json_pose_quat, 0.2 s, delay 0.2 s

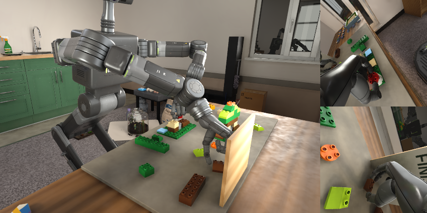R 701 -162 774, 15 -38 -91, 93 37 0, 36, tips 15 21 124, 24 72 125, 6 72 125, -10 40 66, -22 39 60. L 428 61 777, 0 0 -100, -3 100 0, 15, tips 18 -25 107, 19 -67 108, 6 -45 63, -10 -42 56, -22 -42 51. Base. Camera 880 -691 1117, -57 76 -31, 80 60 1
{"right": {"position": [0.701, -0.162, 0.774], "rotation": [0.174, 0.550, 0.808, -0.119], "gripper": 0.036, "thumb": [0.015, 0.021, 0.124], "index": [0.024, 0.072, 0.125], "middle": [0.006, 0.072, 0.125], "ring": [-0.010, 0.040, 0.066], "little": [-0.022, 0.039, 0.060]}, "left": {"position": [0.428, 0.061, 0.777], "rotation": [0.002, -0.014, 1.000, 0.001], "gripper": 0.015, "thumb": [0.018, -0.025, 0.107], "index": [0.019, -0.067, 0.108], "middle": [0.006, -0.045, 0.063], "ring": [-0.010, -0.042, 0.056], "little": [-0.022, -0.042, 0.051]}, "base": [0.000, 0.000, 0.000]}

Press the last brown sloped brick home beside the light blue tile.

{"right": {"position": [0.702, -0.163, 0.774], "gripper": 0.026, "thumb": [0.015, 0.026, 0.124], "index": [0.024, 0.066, 0.125], "middle": [0.006, 0.067, 0.125], "little": [-0.021, 0.039, 0.060]}, "left": {"position": [0.427, 0.062, 0.761], "rotation": [0.000, -0.014, 1.000, 0.002], "gripper": 0.001, "thumb": [0.019, -0.041, 0.100], "index": [0.020, -0.052, 0.101], "ring": [-0.011, -0.043, 0.056]}}
